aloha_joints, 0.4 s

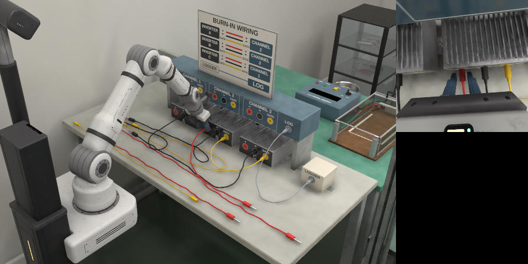R joints -9 43 96 -15 16 24, 724 86 56, 43 -1 -90, -2 -100 -1, 25. Torso joints 478. Camera -623 -1156 1173, 61 59 -53, 69 -73 -1
[-0.153, 0.759, 1.667, -0.260, 0.283, 0.413, 0.23, 0.478]

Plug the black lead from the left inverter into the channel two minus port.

[-0.212, 0.650, 1.754, -0.167, 0.297, 0.274, 0.23, 0.478]
